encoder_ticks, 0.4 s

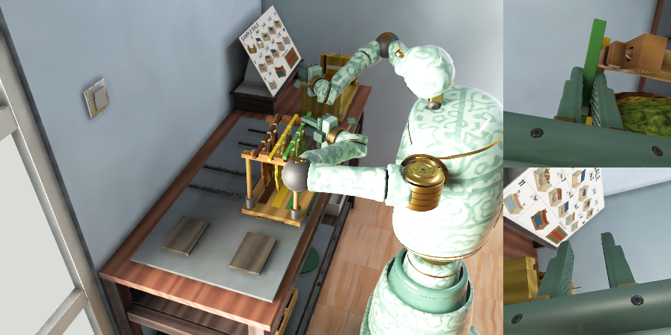R joints 122 48 -125 114 61 -133 73, 607 -391 309, 69 -72 0, 0 0 100, 30. L joints 100 12 -104 126 26 -109 46, 494 -77 281, 90 -43 0, 0 1 -100, 11. Torso joints 257. Base. Camera 86 1266 1156, 33 -72 -60, -92 -38 -5
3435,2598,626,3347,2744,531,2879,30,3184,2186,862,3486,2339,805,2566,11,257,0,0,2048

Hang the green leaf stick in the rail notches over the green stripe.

3435,2598,626,3347,2744,531,2879,30,3183,2189,855,3490,2330,811,2567,0,257,0,0,2048
